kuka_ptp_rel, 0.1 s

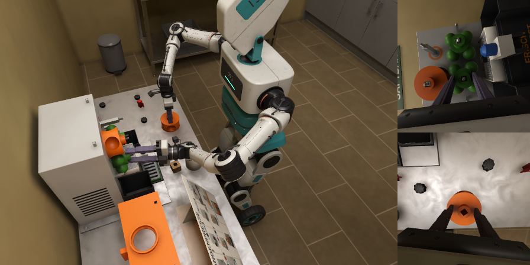R joints 83 59 -108 117 75 -70 -109, 375 -257 73, 0 0 -100, -16 -99 0, 64. L joints 87 31 -127 105 -31 -68 -141, 634 85 256, 96 -27 -1, -1 0 -100, 52. Torso joints 363. Base. Camera 598 834 1190, -23 -62 -75, -94 34 0

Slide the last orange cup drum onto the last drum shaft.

R: PTP_REL {A1 -0.05, A2 -0.10, A3 -0.01, A4 -0.15, A5 0.04, A6 0.02, A7 -0.04}
R: GRIP(23.6)
